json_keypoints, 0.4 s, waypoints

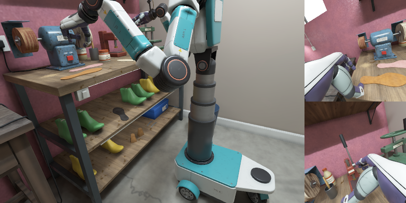R 561 -110 1077, 64 61 -47, 74 -65 17, 93, tips 15 -10 122, 21 103 119, 4 105 123, -13 105 119, -28 101 98. L 384 470 993, 46 -22 -86, -83 -45 -32, 24, tips 16 -17 120, 16 -77 118, 6 -36 85, -8 -30 76, -18 -32 69. Camera -234 876 1021, 51 -75 -41, -84 -54 -6
{"right": {"points": [484.2, -183.7, 1132.8, 519.2, -73.9, 1067.1, 603.1, -147.1, 1086.6], "thumb": [14.8, -9.7, 122.0], "index": [21.3, 103.4, 119.1], "middle": [3.9, 105.1, 122.9], "ring": [-12.6, 105.3, 119.5], "little": [-28.4, 101.5, 98.4]}, "left": {"points": [329.7, 496.4, 1096.7, 366.1, 459.6, 986.3, 402.6, 479.6, 1000.3], "thumb": [15.8, -17.3, 119.9], "index": [16.0, -76.5, 118.0], "middle": [6.3, -36.0, 84.8], "ring": [-8.4, -30.3, 76.4], "little": [-18.3, -31.5, 68.9]}}

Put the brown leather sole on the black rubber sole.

{"right": {"points": [484.1, -183.7, 1133.2, 519.0, -73.8, 1067.5, 603.0, -147.0, 1087.0]}, "left": {"points": [395.2, 462.5, 1051.9, 419.6, 445.9, 934.8, 445.1, 452.2, 942.4], "thumb": [16.4, -31.6, 117.7], "index": [17.5, -62.7, 114.0], "middle": [6.3, -35.0, 81.5], "ring": [-8.4, -29.7, 73.0], "little": [-17.1, -31.5, 66.3]}}
